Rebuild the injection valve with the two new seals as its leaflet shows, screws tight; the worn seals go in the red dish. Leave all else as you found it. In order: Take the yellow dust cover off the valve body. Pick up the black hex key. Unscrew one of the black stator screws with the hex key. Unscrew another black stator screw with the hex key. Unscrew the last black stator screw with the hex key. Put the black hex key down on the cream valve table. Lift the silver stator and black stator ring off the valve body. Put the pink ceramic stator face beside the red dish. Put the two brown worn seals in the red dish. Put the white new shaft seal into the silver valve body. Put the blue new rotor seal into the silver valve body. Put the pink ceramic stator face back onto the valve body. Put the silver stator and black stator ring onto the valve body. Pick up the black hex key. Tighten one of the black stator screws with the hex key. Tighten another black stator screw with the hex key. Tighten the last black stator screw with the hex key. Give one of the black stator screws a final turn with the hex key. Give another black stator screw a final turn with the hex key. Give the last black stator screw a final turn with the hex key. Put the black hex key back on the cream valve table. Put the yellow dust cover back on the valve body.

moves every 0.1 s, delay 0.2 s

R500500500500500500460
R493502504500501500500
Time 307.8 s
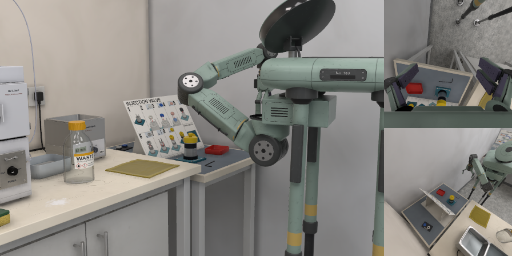C509 R574556700500600500460500409120e499529663

R481504510500502500500
R468506516500503500500
R459508521500505500500e484519491
R455510523500505500500e485511483
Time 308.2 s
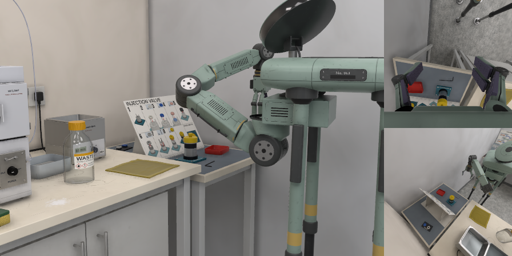C509 R568557703500600500458500409102e497531663

R452511524500505500500e486507480
R453510524501505501500e490501479
R453510525501506501500e492504485
R453509524500506501500e494502488
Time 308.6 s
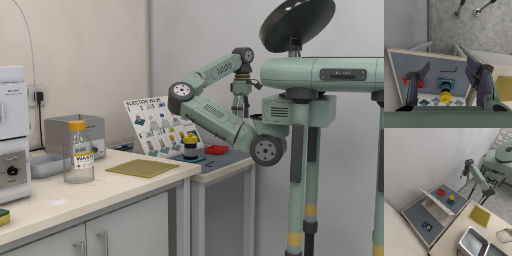C509 R546562714501600500450500413080e489538655

R452510525500505500500e496500490
R458508522501504500500
R466507517501504501500
R476505512501503501500
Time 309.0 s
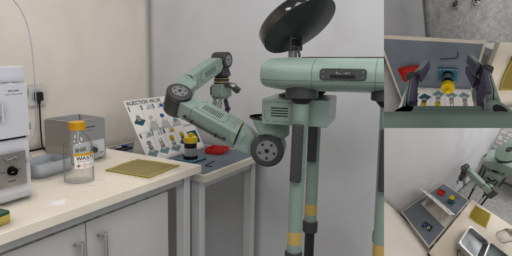C509 R529566724501600499444500417080e487538652

R486503508501502501500
R495501504
hold
hold
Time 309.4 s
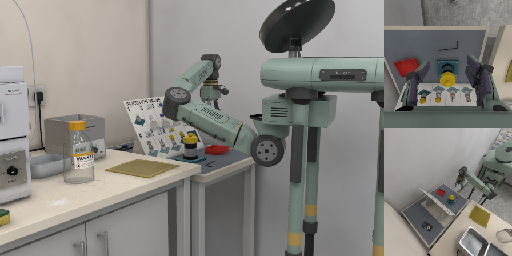C509 R520568728501600500441500419080e486541652

R498500501500500500464
R489502507
R479505515
R470508523e504498507
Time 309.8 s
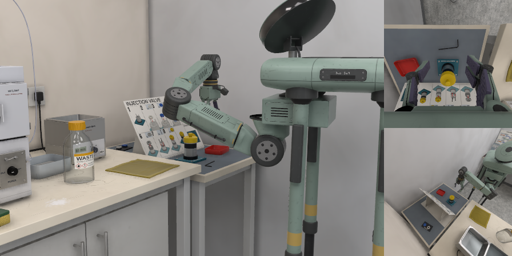C509 R519568729500600500441500419078e486541652

R464511527e506493508
R462516527
R465521525501500501500
R478524515
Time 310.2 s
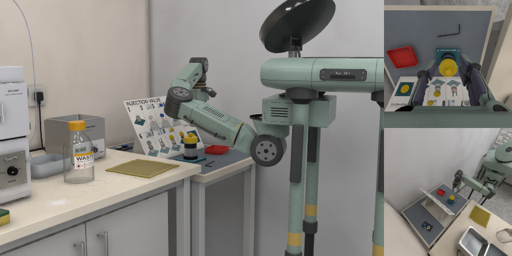C509 R506572739501600499441500419047e488541655

R492522505
R499515500
R500508500
hold
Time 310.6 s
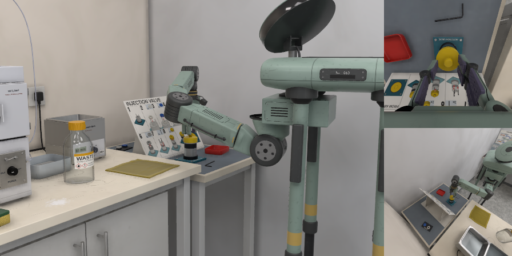C509 R498581745500600500441500419044e487545659

R501501500
R501500500500500500465
hold
hold
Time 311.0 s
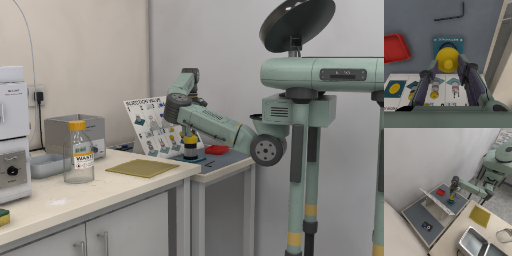C509 R498583745500600500441500419044e487546658

hold
R500500500
hold
hold
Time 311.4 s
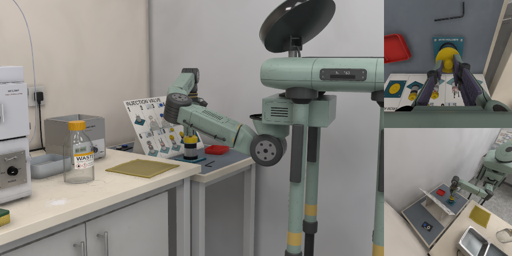C509 R498583745500600500441500419019e487546658

hold
hold
hold
R500487500
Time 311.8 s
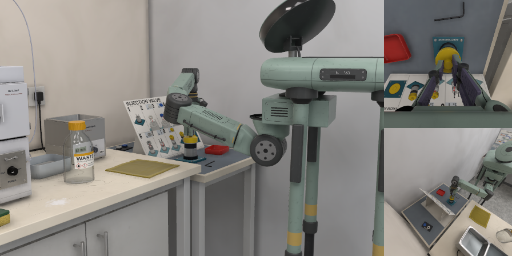C509 R498583745500600500441500419018e487546658

R501476503
R505481520
R509494537
R511505544
